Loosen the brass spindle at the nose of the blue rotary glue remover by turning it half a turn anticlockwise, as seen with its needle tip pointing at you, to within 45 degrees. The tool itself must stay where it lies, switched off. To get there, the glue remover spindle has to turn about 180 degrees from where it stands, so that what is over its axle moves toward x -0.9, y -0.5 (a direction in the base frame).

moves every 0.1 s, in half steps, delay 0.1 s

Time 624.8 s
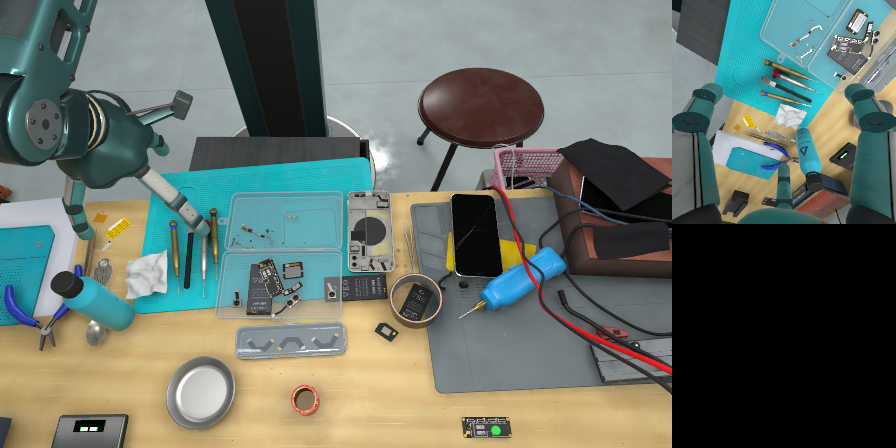C561 R436619323500600500501500400148t500416653i573542653m427542653e445536365

hold
R510502497496486498500t500506500i495497500m505497500
R525508493492464493500t500512500i490494500m510494500
R541510494489442493500i490494500m510494500
R552508492487428493500t500509500i491495500m509495500
R570502496481414495500t500506500i491495500m509495500
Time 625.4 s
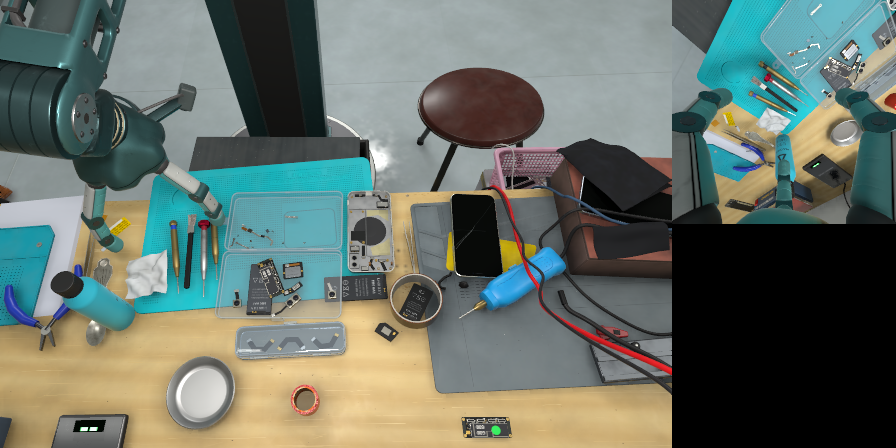C561 R442620321505600495531494405128t500427653i563536653m437536653e449540369

R587494501476404499500t500505500i491495500m509495500
R607490507471400505500t500505500i491495500m509495500
R621488509465400510500t500507500i491495500m509495500
R627490507458402515500t500508500i490495500m510494500
R631492502454408519500t500508500i490494500m510494500
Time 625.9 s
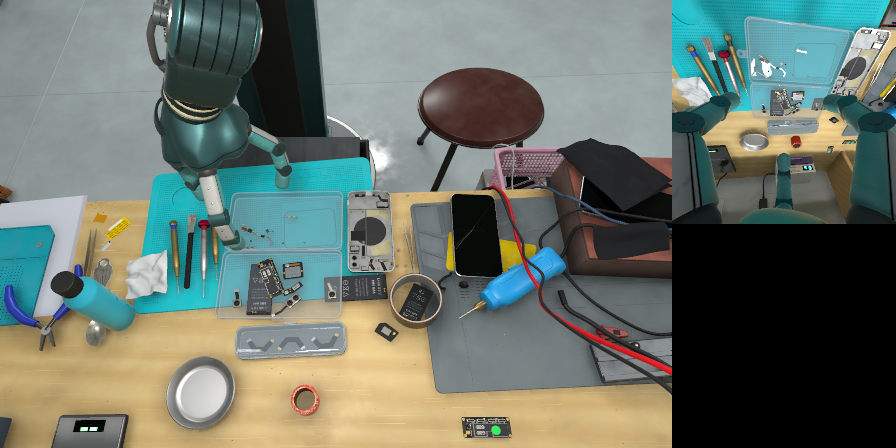C561 R469619321513597478593480468102t500437653i550529653m450529653e462554390

R632496500450412521500t500508500i490494500m510494500
R633498498449414522500t500508500i490494500m510494500
R624498496452420523500t500508500i490494500m510494500
R613498498455428520500t500508500i489494500m511494500
R596498499461440518500t500511500i489494500m511494500
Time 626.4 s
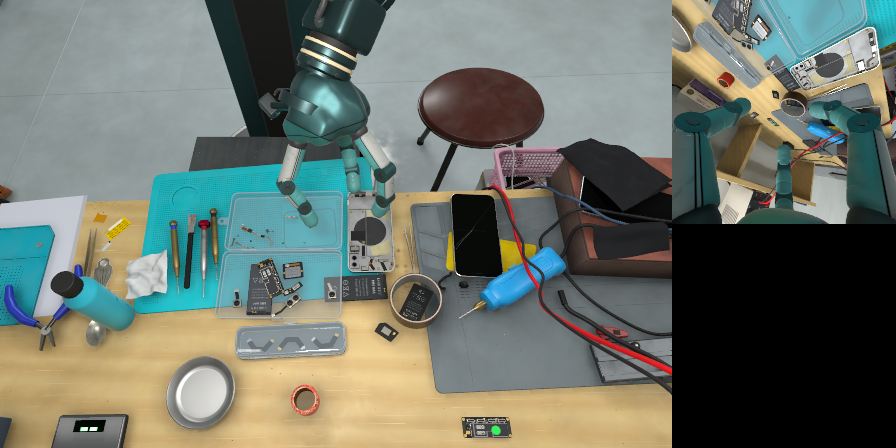C561 R503617320521585451587506548072t500449653i536521653m465520653e467559408

R580500498467450516500t500512500i489493500m511493500
R564500498474460513500t500512500i490494500m510494500
R549500497482468509500t500513499i495497499m505497499
R533500497488478507500t500513499i496498499m504498499
R520500500492488503500t500504499i497499499m503499499
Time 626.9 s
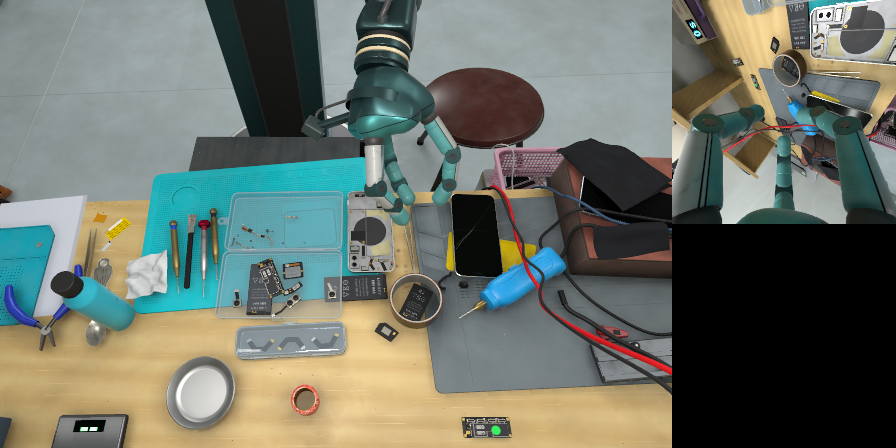C561 R522616319532575442560531574039t500467653i522513653m478513653e469560411

R508500501497494500500t500507497i487492495m513492495
R503500500500498500500t500502500i499499500m501499500
hold
Rt500501502
Rt500503501
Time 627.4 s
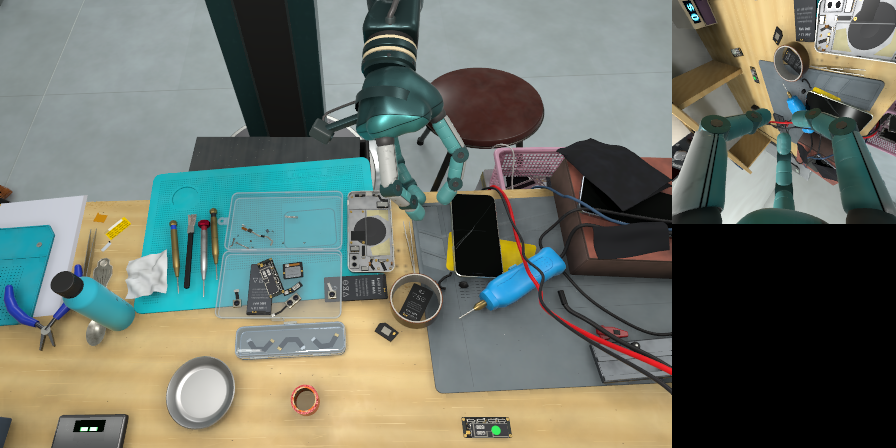C561 R524616319533575442556533576030t500474652i519511652m481511652e470559411

Rt500508497i489494495m511494495
Rt500502500i501500500m499501500
Ri502501501m498501501e495512504
Re494522505
R498498501e495526507
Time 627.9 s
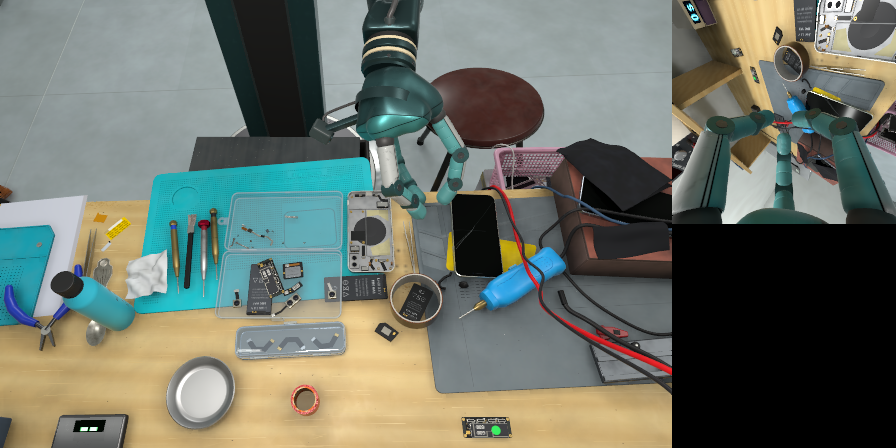C561 R524617319533575442556533576027t500477652i518511652m482511652e470560411

Re494526505
Re495532504
Re495536504
Re495538504
Re497540502
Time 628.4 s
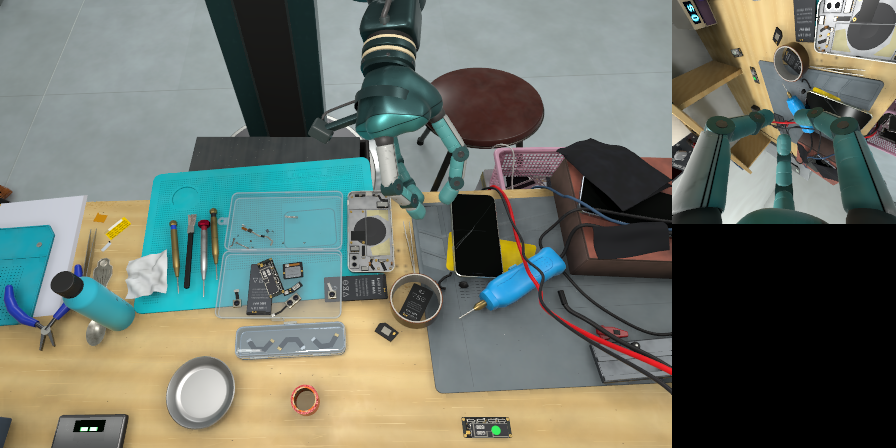C561 R523616319533575442556533576029t500477652i520511652m480511652e468568412

Re497542502
Re498542501
Re498542501
Re500542500
Re502542499
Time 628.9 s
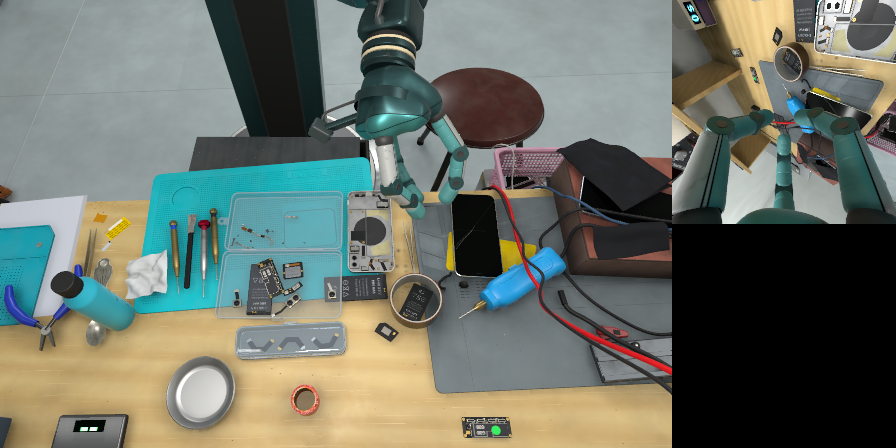C561 R523616319533575442556533576029t500477652i520511652m480511652e468579413

Re503542498
Re503542498
Re505542496
Re506542495
Re506536495
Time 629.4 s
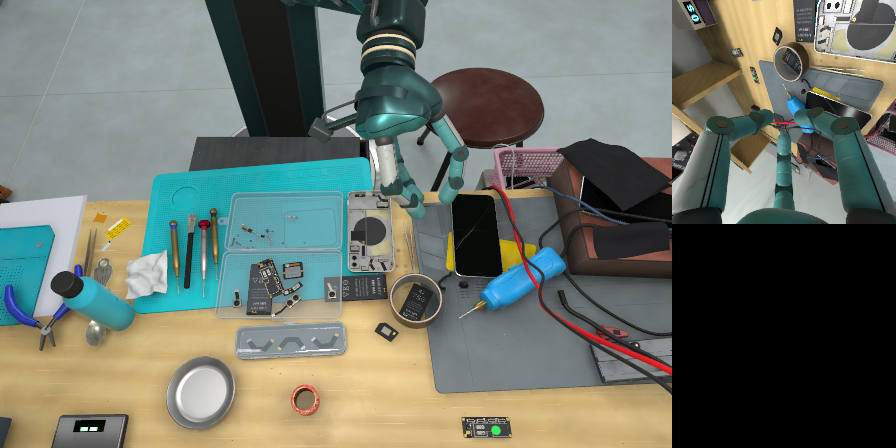C561 R523616319533574442557533575029t500477652i520511652m480511652e468590412

Re505530496
R502500499e505524496
Re503520498
R500502500
Re502510499
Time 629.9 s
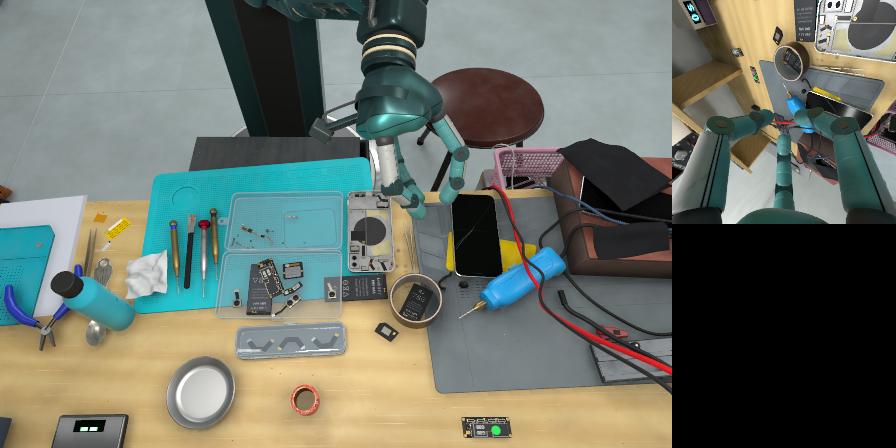C561 R524616319533574442557533575029t500477652i520511652m480511652e470598411

hold
hold
hold
hold
R518506478
R537512453
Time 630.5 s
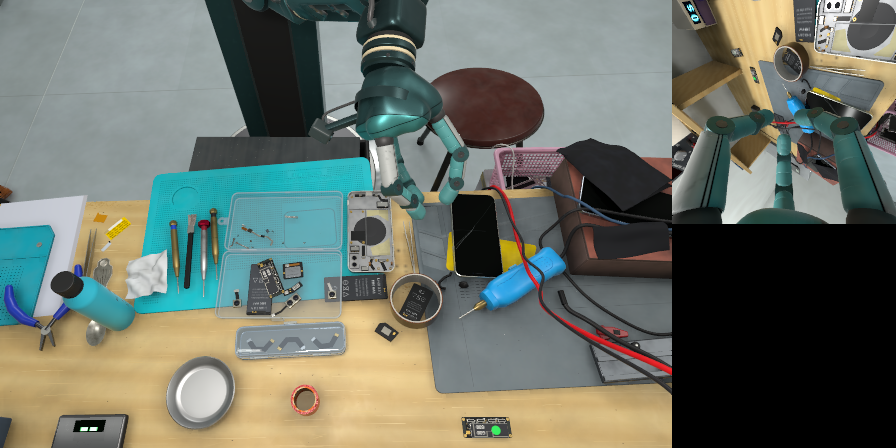C561 R523616319533574442557533575029t500477652i520511652m480511652e470599411

R552518436
R555526431
R557534430
R555544431
R549552439
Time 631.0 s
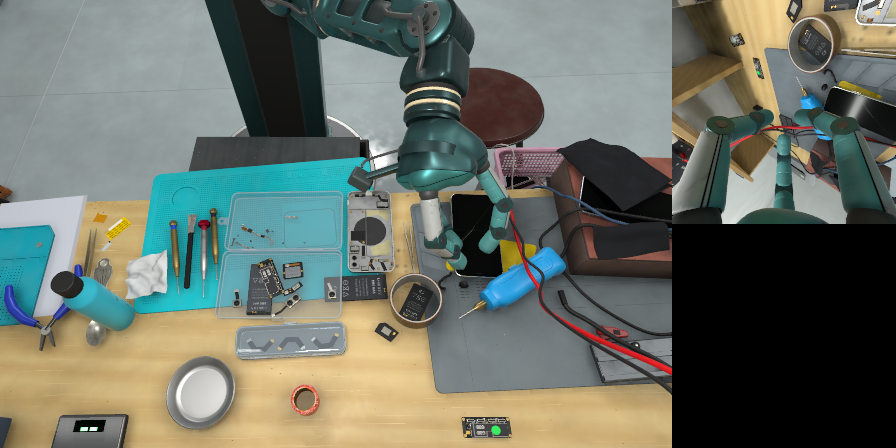C561 R536622303533575442557533576029t500477652i520511652m480511652e482593398

R540556451
R527548469
R513534485
R506518495
R502506499
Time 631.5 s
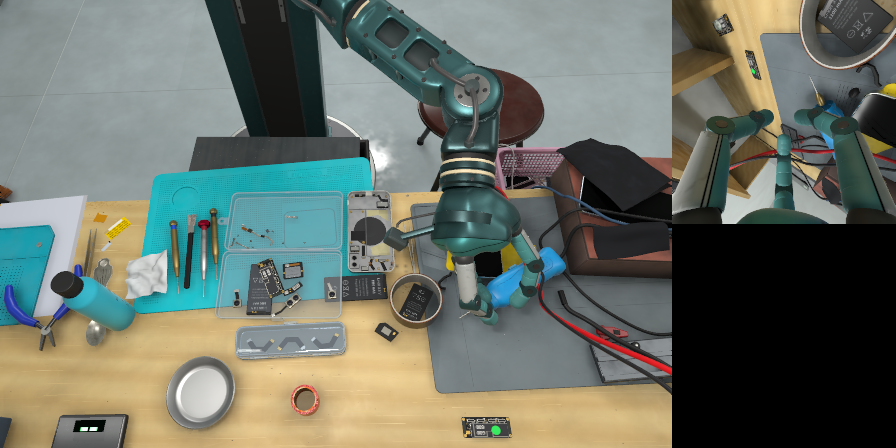C561 R545635292533575442556533576029t500477652i520511652m480511652e492582385

hold
hold
R500500500
R500498500e497514502
Re497526505
Re495536507
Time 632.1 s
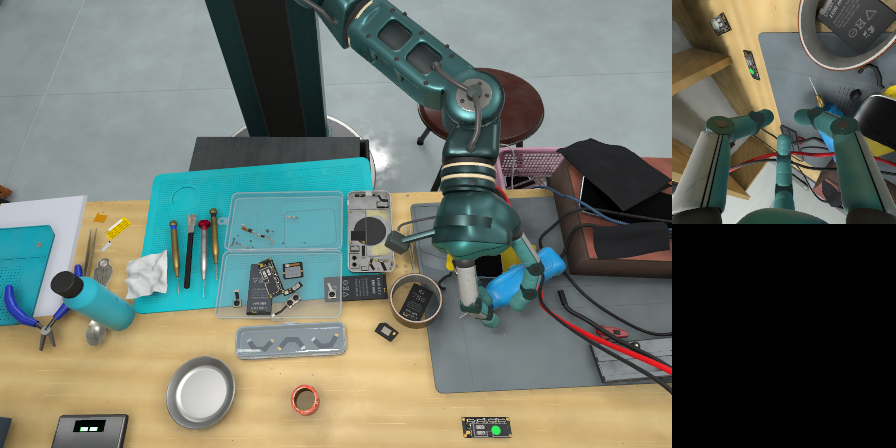C561 R545635292533574442557533576029t500477652i520511652m480511652e492582385

Re497538505
Re497538505
R500500500e497532502
Re498522501
R500500500
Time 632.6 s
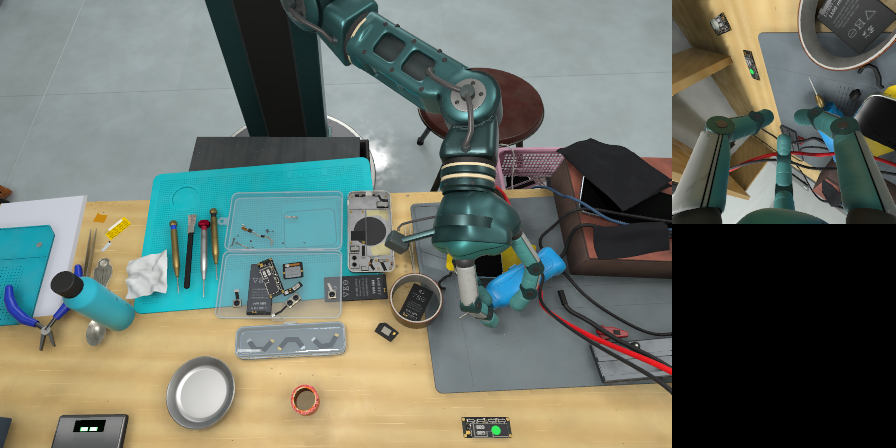C561 R545635292533575442556533576029t500477652i520511652m480511652e491592387

hold
hold
hold
R508508491
R513516485
R512524486500502500500
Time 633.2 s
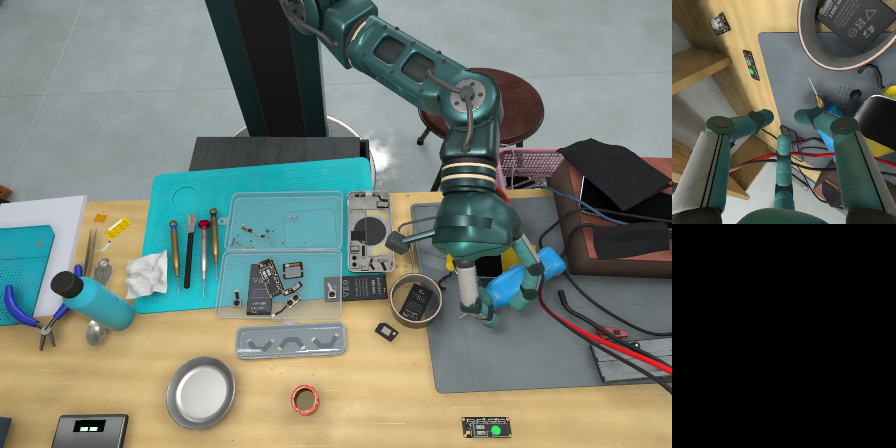C561 R546636291533574442556533576029t500477652i520511652m480511652e493591385

R507526492
R504522499
R501516502
R498512501
R498508501
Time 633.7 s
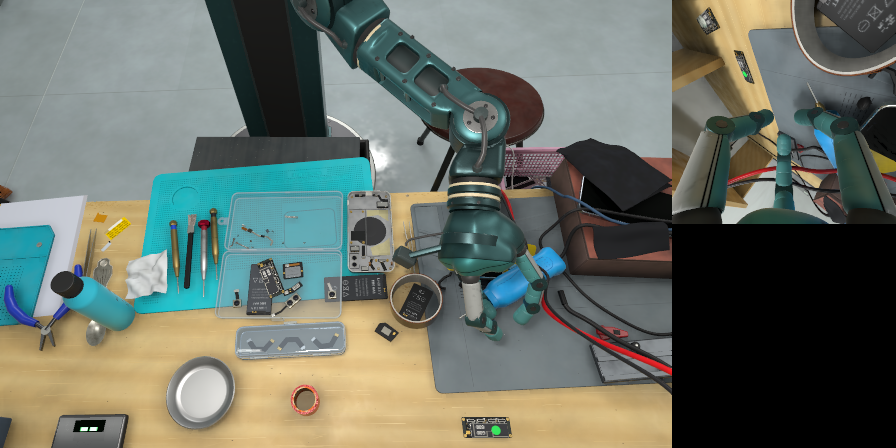C561 R548642289533575442557533575029t500477652i520511652m480511652e495588383

R498504501
hold
hold
Ri502501500
Ri502501501
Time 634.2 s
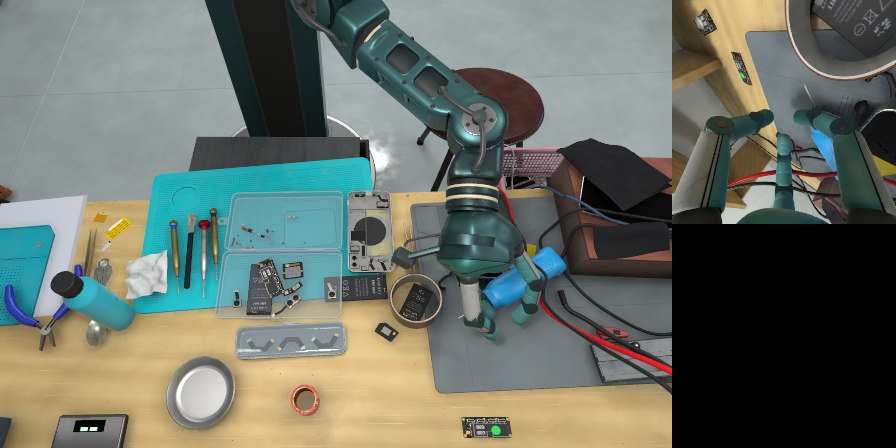C561 R548643290533574442557533575029t500477652i519511652m480511652e495588383

hold
Ri503502501
hold
R500502500
R498504501i503502501
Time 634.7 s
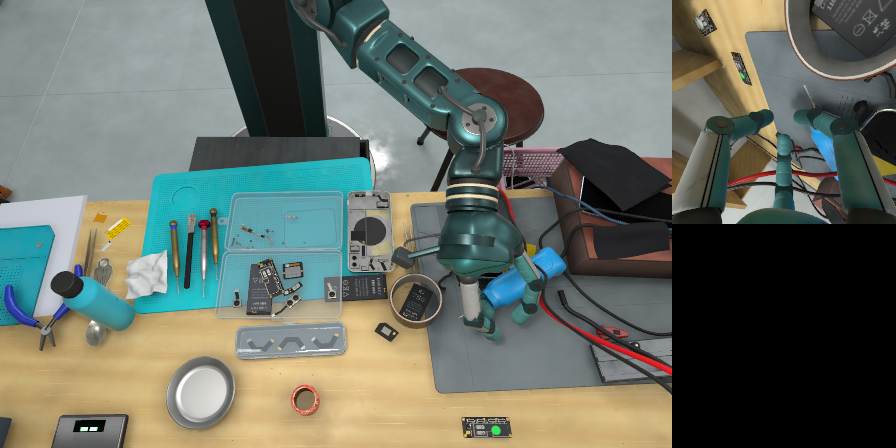C561 R548643290533575442557533575029t500477652i519511652m480511652e495588383

R498504504
R497502505i504502501
R496502508
R495502509
R494502512
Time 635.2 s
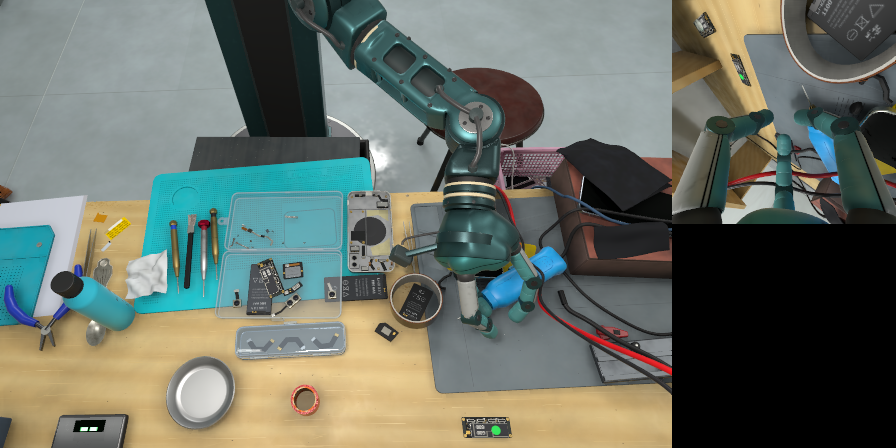C561 R547643291533575442557533575029t500477652i520511652m480511652e494590385

R496502511i504502502
R496502508
hold
hold
Ri505503502
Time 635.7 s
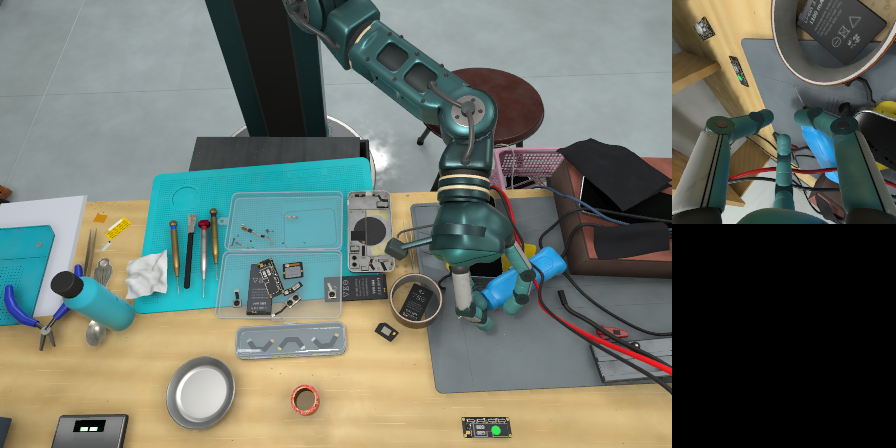C561 R546643293533574442557533575029t500477652i520511652m480511652e492592386

hold
hold
hold
hold
R500502500
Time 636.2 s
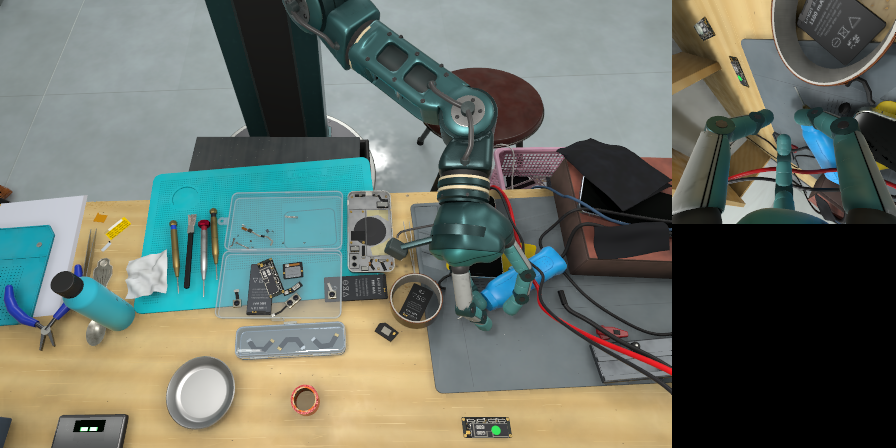C561 R546643293533575442557533575029t500477652i520512652m480511652e492592386

R500500500
R502498499
R502494499
R502488499
R500482500
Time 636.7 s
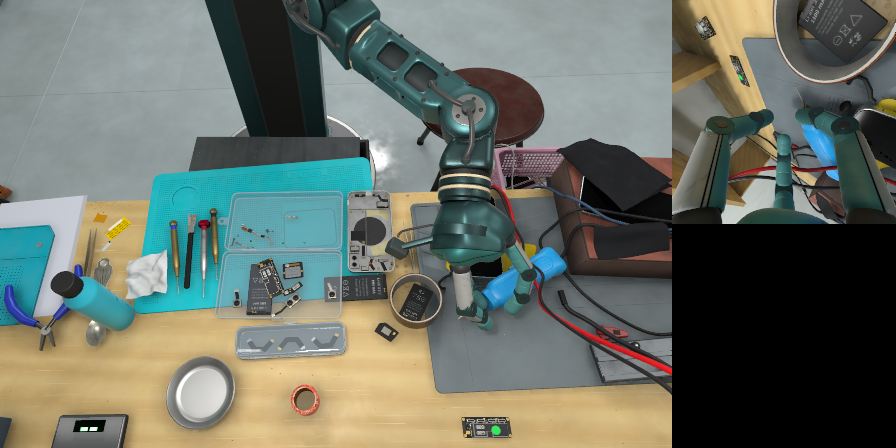C561 R546642293533575442557533575031t500477652i522513653m480511652e492592386

R498470504i499500499
R496462508i497498499
R497472505
hold
Ri498499499
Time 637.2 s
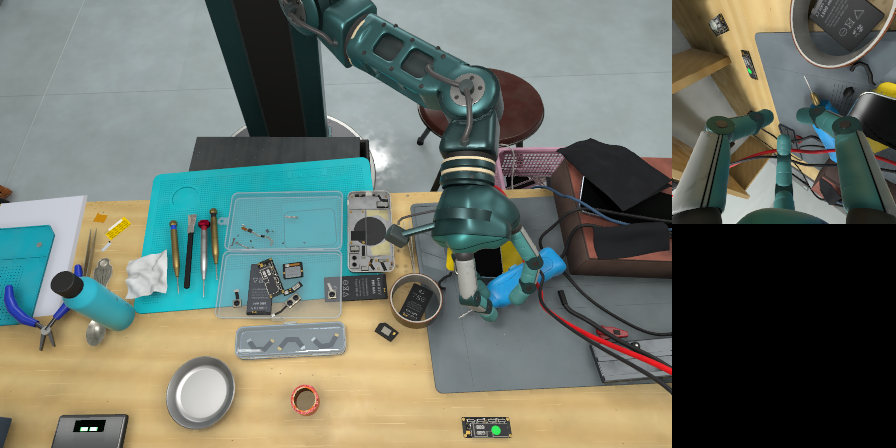C561 R545635294533575442557533575031t500477652i522513653m480511652e491594388

hold
R500500500
hold
R497486505t500494500i505503500m495503500
R490460516t500489500i510506500m490506500
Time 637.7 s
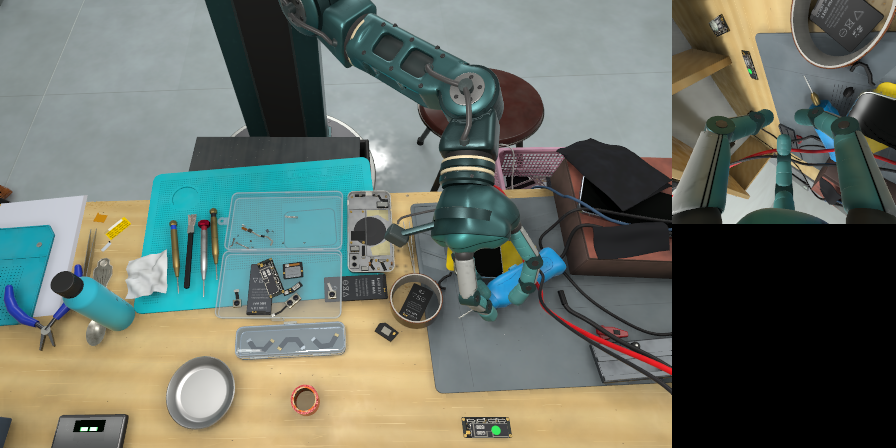C561 R545635294533575442557533575030t500477652i520512652m480511652e491594388

R483440531t500484500i514508500m486508500
R476436544t500482500i516509500m484509500
R471444551i512507500m488507500
R468456553
R473470547
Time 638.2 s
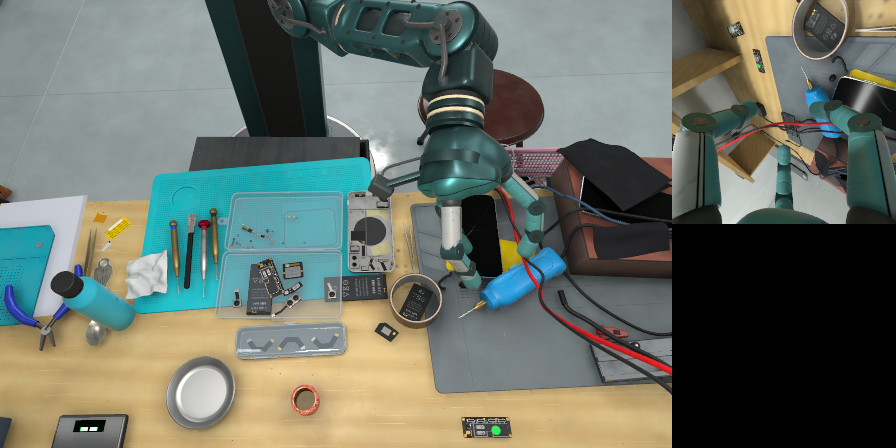C561 R540620304533574442557533575072t500455652i538522652m462522652e486600395

R479482534
R488492520
hold
hold
R500500500
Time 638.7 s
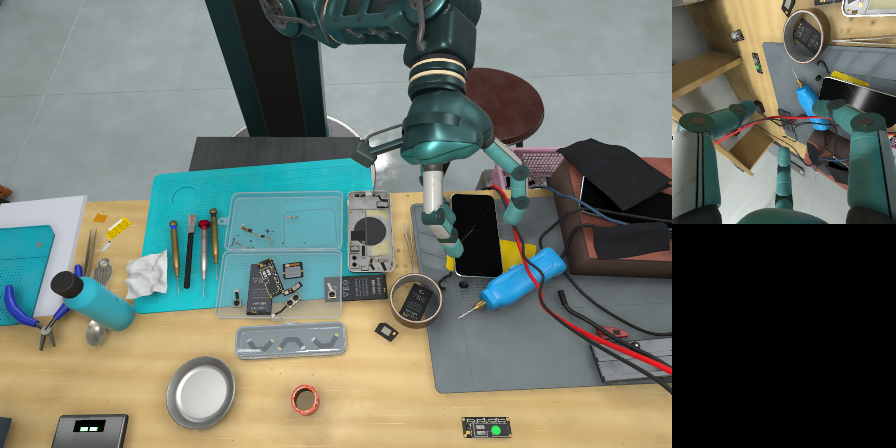C561 R536617310533574442557533575075t500454652i540523652m461523652e482603400

hold
hold
hold
hold
hold
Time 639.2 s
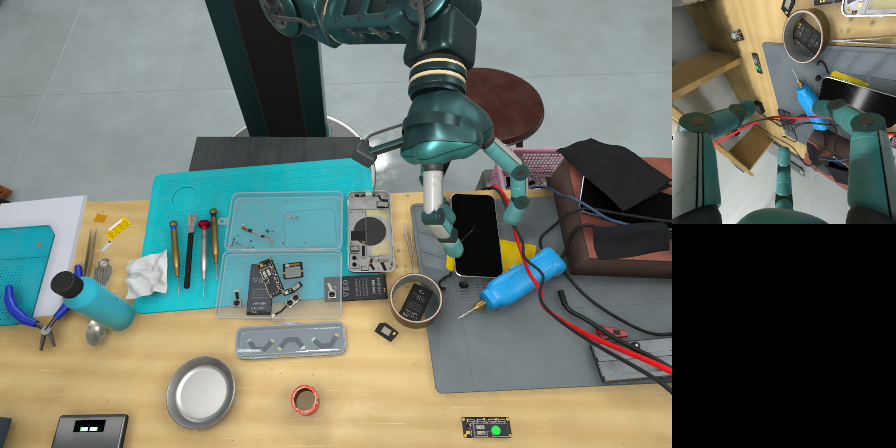C561 R536617310533574442557533575075t500454652i540523652m461523652e482603400

hold
hold
hold
hold
hold
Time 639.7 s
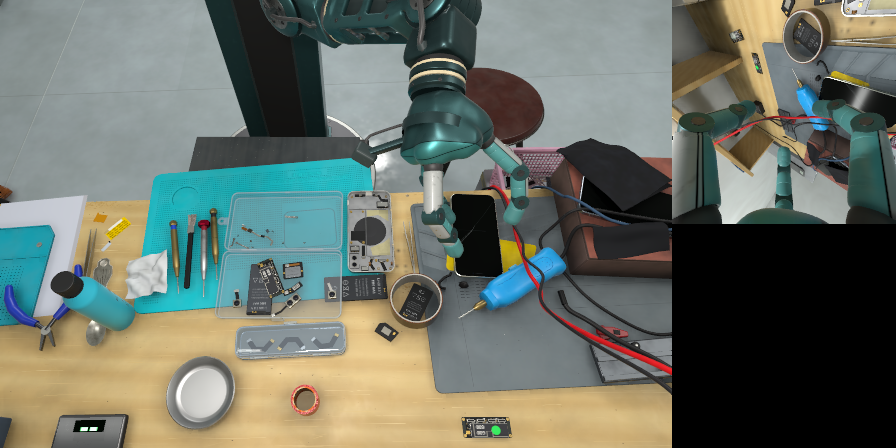C561 R536617310533575442557533575075t500454652i540523652m461523652e482603400

done
